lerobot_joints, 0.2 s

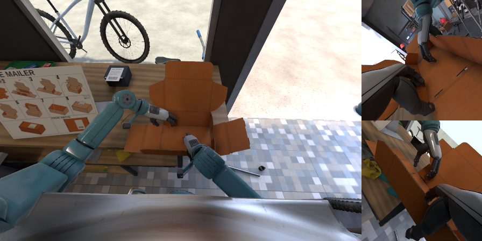R joints 3 13 -48 119 -15 -75 35, 335 -30 14, 3 1 -100, 96 28 4, 78, tips 15 1 125, 21 93 125, 4 94 124. L joints 31 22 -32 88 68 -72 -66, 455 87 38, 11 -13 -98, 0 99 -13, 57, tips 15 -11 124, 21 -82 125, 4 -83 126. Torso joints 351. Base. Head 1 57. Camera 122 2 593, 54 1 -84, 2 -100 0
{"right_j1.pos": 2.6, "right_j2.pos": 13.0, "right_j3.pos": -48.3, "right_j4.pos": 118.7, "right_j5.pos": -15.3, "right_j6.pos": -74.7, "right_j7.pos": 34.9, "right_grip.pos": 81, "right_thumb_x.pos": 15.3, "right_thumb_y.pos": 0.6, "right_thumb_z.pos": 124.7, "right_index_x.pos": 20.7, "right_index_y.pos": 93.5, "right_index_z.pos": 124.9, "right_middle_x.pos": 3.7, "right_middle_y.pos": 93.8, "right_middle_z.pos": 123.8, "left_j1.pos": 30.7, "left_j2.pos": 21.9, "left_j3.pos": -32.4, "left_j4.pos": 87.5, "left_j5.pos": 68.1, "left_j6.pos": -71.6, "left_j7.pos": -65.9, "left_grip.pos": 59, "left_thumb_x.pos": 14.9, "left_thumb_y.pos": -11.2, "left_thumb_z.pos": 124.4, "left_index_x.pos": 21.5, "left_index_y.pos": -82.5, "left_index_z.pos": 125.3, "left_middle_x.pos": 4.3, "left_middle_y.pos": -83.2, "left_middle_z.pos": 125.6, "t1.pos": 350.8, "forward.pos": 0.0, "left.pos": 0.0, "turn_left.pos": 0.0, "pan.pos": 1.4, "tilt.pos": 57.4}

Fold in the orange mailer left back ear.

{"right_j1.pos": 3.0, "right_j2.pos": 12.8, "right_j3.pos": -48.1, "right_j4.pos": 117.4, "right_j5.pos": -13.3, "right_j6.pos": -75.4, "right_j7.pos": 34.3, "right_grip.pos": 80, "right_thumb_x.pos": 15.3, "right_thumb_y.pos": -0.4, "right_thumb_z.pos": 124.7, "right_index_x.pos": 21.2, "right_index_y.pos": 90.6, "right_index_z.pos": 125.9, "right_middle_x.pos": 4.5, "right_middle_y.pos": 92.0, "right_middle_z.pos": 125.9, "left_j1.pos": 30.8, "left_j2.pos": 21.8, "left_j3.pos": -32.4, "left_j4.pos": 87.0, "left_j5.pos": 68.2, "left_j6.pos": -71.6, "left_j7.pos": -66.2, "left_grip.pos": 59, "left_thumb_x.pos": 15.0, "left_thumb_y.pos": -11.1, "left_thumb_z.pos": 124.4, "left_index_x.pos": 21.0, "left_index_y.pos": -82.5, "left_index_z.pos": 125.3, "left_middle_x.pos": 4.1, "left_middle_y.pos": -83.8, "left_middle_z.pos": 126.0, "t1.pos": 350.4, "forward.pos": 0.0, "left.pos": 0.0, "turn_left.pos": 0.0, "pan.pos": 1.4, "tilt.pos": 57.4}
